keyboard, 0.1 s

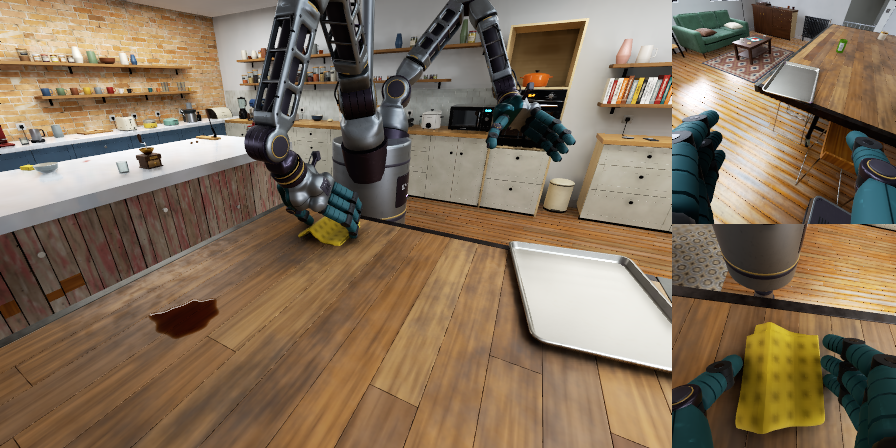R -25 388 876, 37 77 52, 89 -13 -45, 130, tips 0 -84 232, 37 74 235, 0 74 235, -37 82 234. L 650 208 1074, -10 49 -86, -99 -8 7, 202, tips 0 120 232, 37 -117 234, 0 -117 234, -37 -117 234. Camera 1507, -1 42 91, 100 2 0

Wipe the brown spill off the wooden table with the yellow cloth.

R> a1 x8 thumb 0 1 0 ring 0 -1 0
